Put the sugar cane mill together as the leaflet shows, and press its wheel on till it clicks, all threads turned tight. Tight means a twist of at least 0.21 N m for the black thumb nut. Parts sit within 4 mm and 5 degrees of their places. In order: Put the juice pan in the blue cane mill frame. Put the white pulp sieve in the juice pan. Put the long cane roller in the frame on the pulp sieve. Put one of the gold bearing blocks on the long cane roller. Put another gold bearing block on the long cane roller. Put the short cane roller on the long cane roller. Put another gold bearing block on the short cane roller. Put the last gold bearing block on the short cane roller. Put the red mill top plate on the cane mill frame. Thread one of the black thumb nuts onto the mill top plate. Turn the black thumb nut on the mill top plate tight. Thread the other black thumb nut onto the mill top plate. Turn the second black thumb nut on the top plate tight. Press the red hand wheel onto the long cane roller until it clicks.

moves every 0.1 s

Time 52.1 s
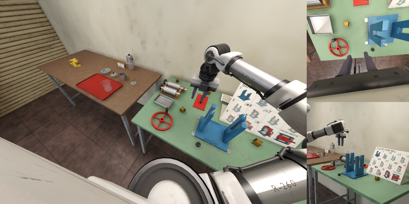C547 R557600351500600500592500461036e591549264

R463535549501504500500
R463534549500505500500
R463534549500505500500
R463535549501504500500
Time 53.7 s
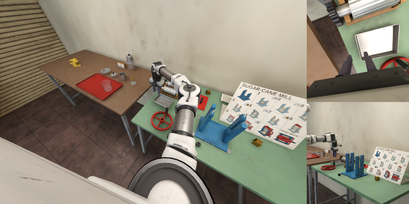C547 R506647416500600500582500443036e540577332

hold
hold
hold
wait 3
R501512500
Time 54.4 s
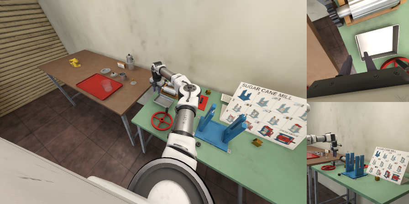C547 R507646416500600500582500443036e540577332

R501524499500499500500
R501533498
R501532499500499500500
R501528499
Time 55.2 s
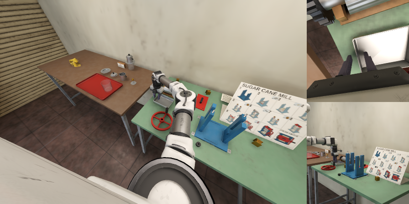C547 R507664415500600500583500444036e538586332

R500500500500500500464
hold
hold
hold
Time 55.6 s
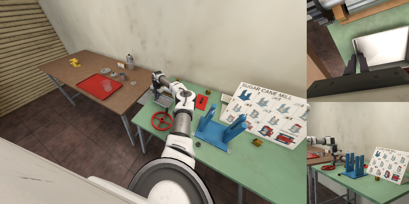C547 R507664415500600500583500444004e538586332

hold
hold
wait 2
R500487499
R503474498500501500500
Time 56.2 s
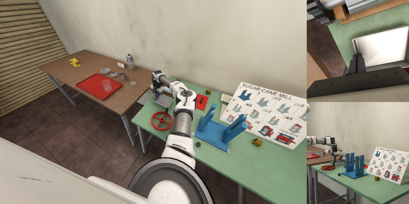C547 R507663415500600500583500444002e539586332

R511461494500505500500
R520456488499510499500
R530452481499515500500
R538450476500518500500
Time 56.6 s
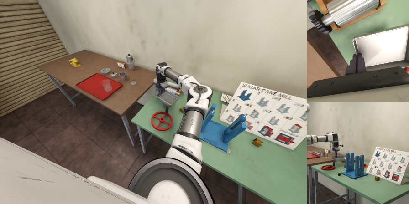C547 R514646411500600500575500434002e549576328

R543449474500520500500
R543449473499521500500
R542449473499521500500
R543449473499521500500
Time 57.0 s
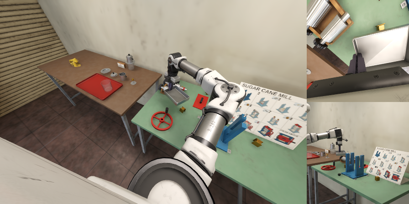C547 R533623399500600501550501414002e565563315

R543449473499521500500
R544450473499522500500e521469467
R546454471499522500500e519471466
R550459469499522500500e519475463
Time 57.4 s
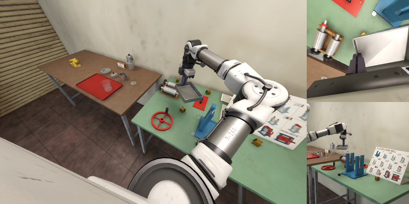C547 R552604388499600500522500402002e574551302

R553469467499522500500e519481461
R556477465499522500500
R558486463500522500500
R560493462500521500500
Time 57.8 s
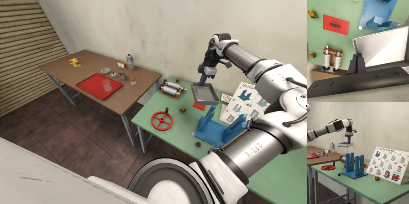C547 R571596375499600501495501400002e582545285

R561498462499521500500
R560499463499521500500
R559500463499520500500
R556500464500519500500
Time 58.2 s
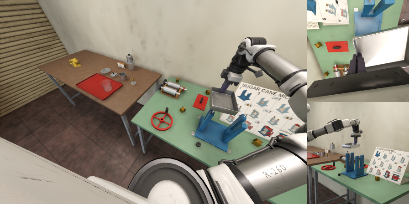C547 R599595359499600501463500407002e588545270

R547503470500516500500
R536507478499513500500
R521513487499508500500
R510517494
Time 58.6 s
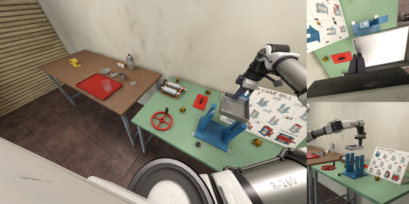C547 R612599351499600501449501414002e590547263

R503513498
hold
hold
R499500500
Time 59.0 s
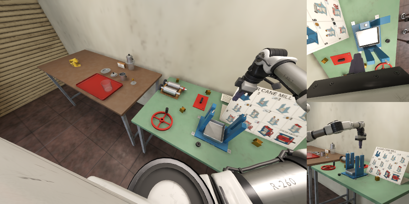C547 R612602351499600501449500414000e591548262

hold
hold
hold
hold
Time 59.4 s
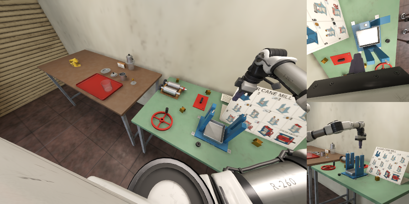C547 R612602350499600501449500414000e591548262

hold
hold
R500511500500500500536
R500523500
R500539500
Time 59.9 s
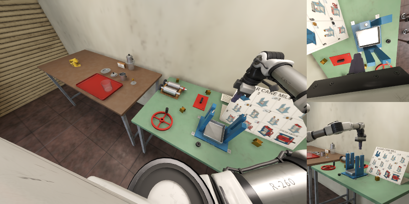C547 R612606351499600501449500414000e592550262

R501549500
R501558500
R500561500
R500558500500499499500
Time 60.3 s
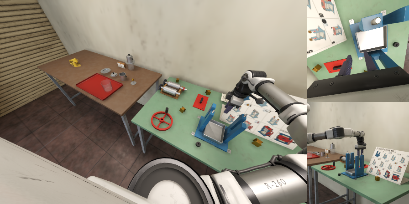C547 R612628350499600500449500414036e594561262

R500551500
R500538500
R500525500
R500512500
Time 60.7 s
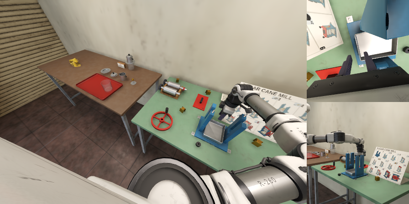C547 R612644350500600500449500414036e595569263

hold
hold
hold
hold
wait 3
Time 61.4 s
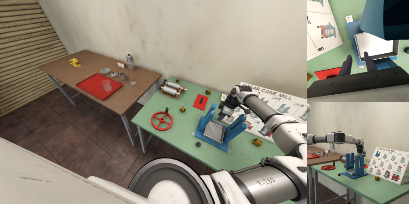C547 R612645350500600500449500414036e595569263

R501510499499501500500
R501520498
R501529498500501500500
R501530498
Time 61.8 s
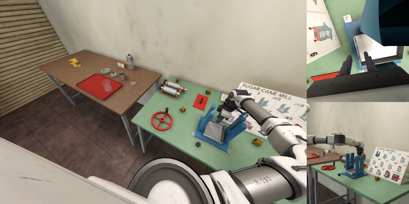C547 R613652350500600500448500414036e596572263

R501527498
R500520500
R500511500
R500504500
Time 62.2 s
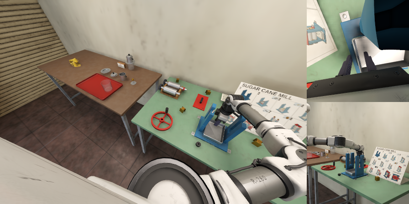C547 R613661349500600500448500415036e596577264

hold
R500500500500500500464
hold
hold
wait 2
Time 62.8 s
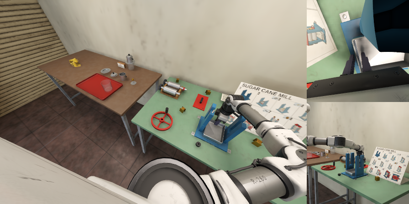C547 R613661350500600500448500415013e596577264

hold
hold
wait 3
R500495500
R500491499
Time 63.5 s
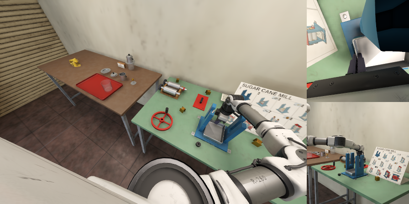C547 R613660350500600500448500415002e596577264

R500491499
hold
hold
R500499501
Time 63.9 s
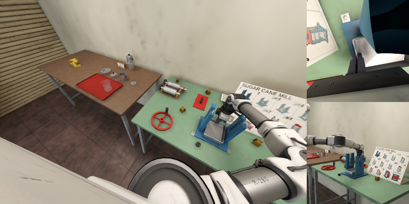C547 R613658349500600500448500415002e596576263

hold
hold
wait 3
R499501501499500501500
R499502502498499501500
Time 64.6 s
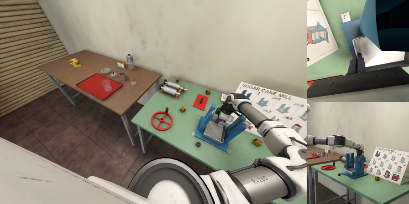C547 R613659350500600500448500414002e596576264

R500502502
R500501501
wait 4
R500500499
R500501499
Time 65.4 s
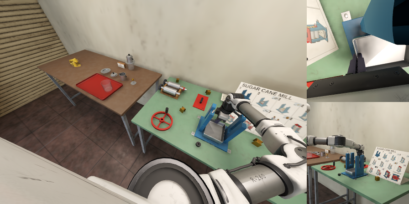C547 R613659350500600499449499414002e595576265

R500502499
R500503500
R500503500
R500503500
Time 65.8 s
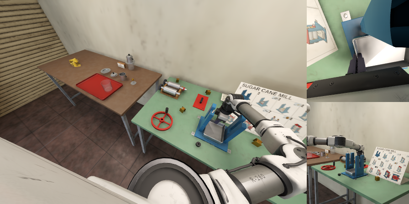C547 R613661350500600499449499414002e595577265

R500501500
hold
hold
R500501500500500500514
hold
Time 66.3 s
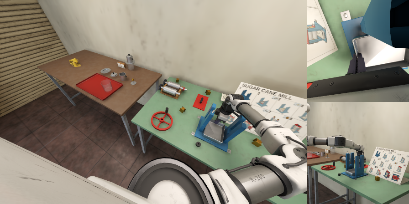C547 R613661350500600499449499414005e595577265

hold
hold
hold
hold
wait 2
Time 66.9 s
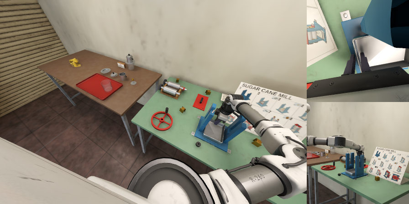C547 R613661350500600499449499414016e595577265

R500488500
R500475500
R500459500
R500450499
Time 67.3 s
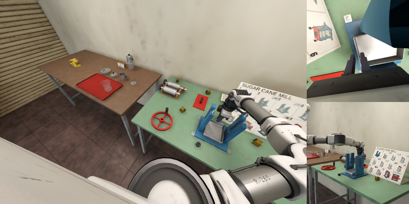C547 R613649350500600499449499414016e595573264

R500444500
R500442500
R500442500
R500442500
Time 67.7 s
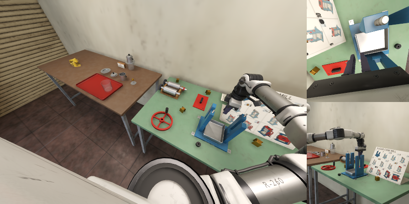C547 R613626350500600499449499414016e594561262

R500442500
R500442500
R500444500
R500449500
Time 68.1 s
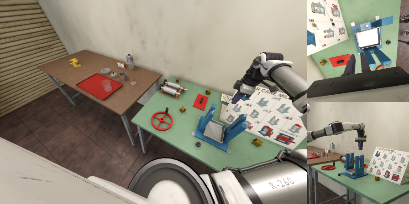C547 R613603350500600499449499414016e592550262

R500460500
R500473501
R500487501
hold
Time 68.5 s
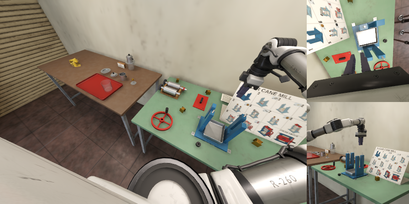C547 R613593350500600499449499414016e589545264

hold
R500500499
hold
B502499500
B509494499
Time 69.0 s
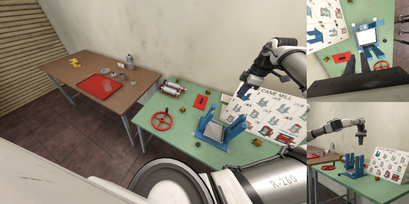C547 R613593350500600499449499414016e589545264

B518488498
B529481497
B538475497
B545470496
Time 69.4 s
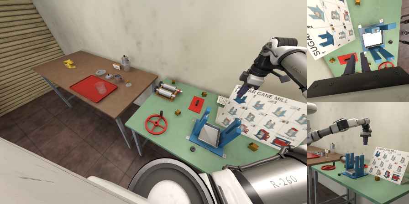C547 R613593350500600499449499414016e587545262

B551467495
B555464494
B559462494
B559461494
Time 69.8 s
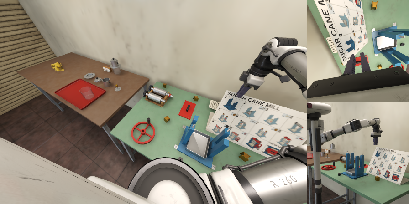C547 R613593350500600499449499414016e586545262

B558461495
R500500500 B555463495
B551466495
B545471495
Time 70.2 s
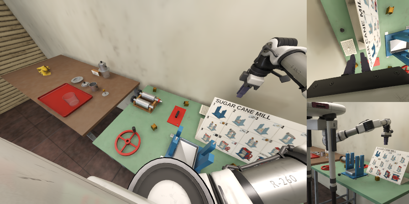C547 R613593350499600499449499414016e587545262

B538476496
B529481497
B519487498
B509494499
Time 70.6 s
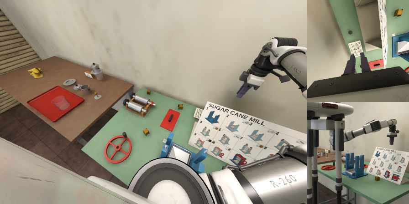C547 R613593350499600499449499414016e588545263

hold
hold
hold
hold
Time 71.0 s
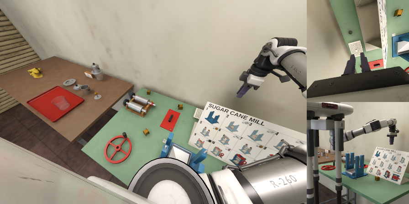C547 R613593350500600499449499414016e590545264

hold
hold
R497509503500500500526
R494519507
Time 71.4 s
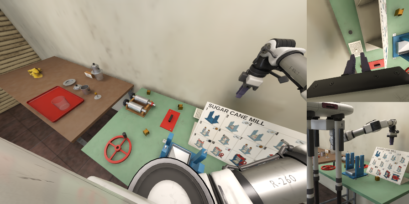C547 R612595351500600499449499414016e590545264

R491532512500499500500
R489540515
R486549517500498500500
R484552519
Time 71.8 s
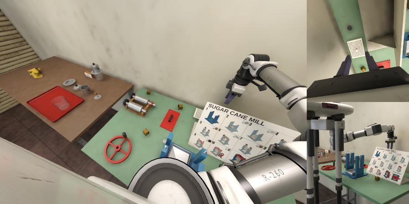C547 R608609356500600499450499413042e591552268

R484554520501498500500
R484553519
R486548517
R487541515501499499500
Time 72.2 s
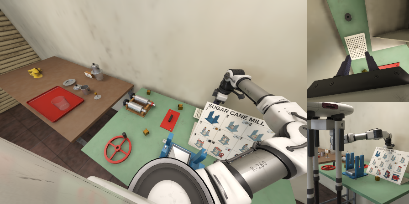C547 R602631364500600500452499412042e592562274

R491531511
R494521508
R497510504
hold
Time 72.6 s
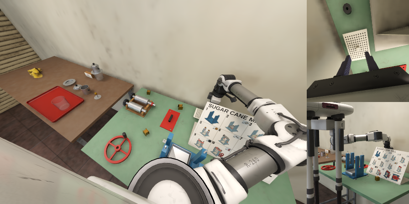C547 R599640367500600500452500412042e591567278

R500500500
hold
hold
Re498490503
Re495478505
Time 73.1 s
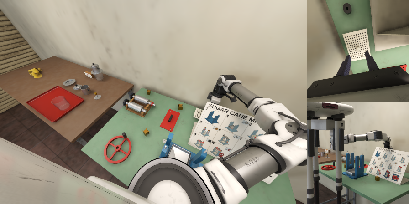C547 R599640367500600500452500412042e591566278

R500499500500499500500e491467508
Re489466509
Re486466513
Re485469513
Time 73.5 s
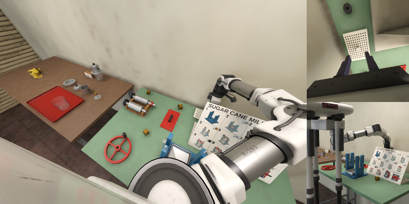C547 R599640367500600500453500412042e587553282

Re483471514
Re482473515
Re482477515
R500499500
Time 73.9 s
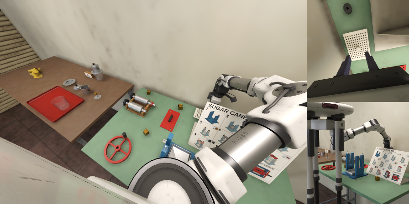C547 R599640367500600500453500412042e580542288

hold
hold
hold
hold
hold
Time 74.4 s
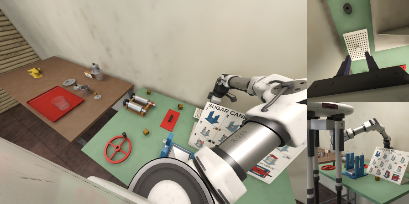C547 R599640367500600500453500412042e579541288

R500503500
R501515501500501500500
R501534501
R500550501
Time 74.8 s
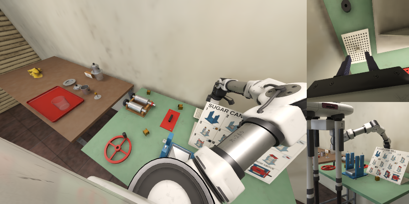C547 R599649367500600500452500412042e580545290

R499553501500501500500
R498540500
R498520500
hold
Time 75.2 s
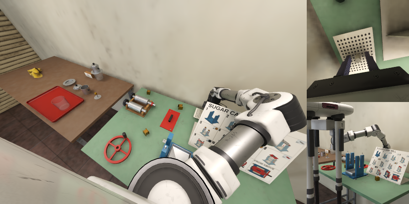C547 R599662367500600500452500413042e582555293

hold
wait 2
R500500499500500500460
R500500499500500500460
R500500500500500500460
